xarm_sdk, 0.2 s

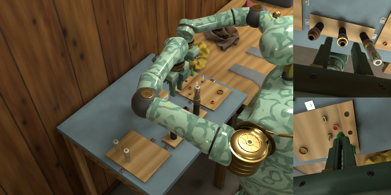R 563 -213 132, 1 0 -100, 100 0 1, 4. L 459 6 204, 0 0 -100, -1 -100 0, 36. Base. Camera -116 784 1097, 50 -52 -69, -77 -63 -8
right.set_servo_cartesian([563.2, -213.2, 131.7, 179.5, 0.0, 90.0])
right.set_gripper_position(33)
left.set_servo_cartesian([458.7, 5.8, 204.0, 179.9, -0.1, -0.7])
left.set_gripper_position(277)
base.move(0.0, 0.0, 0.0)

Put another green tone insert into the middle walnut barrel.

right.set_servo_cartesian([534.0, -171.9, 148.9, 179.8, -0.1, 90.0])
right.set_gripper_position(0)
left.set_servo_cartesian([478.6, 57.2, 186.6, 180.2, 0.0, -0.6])
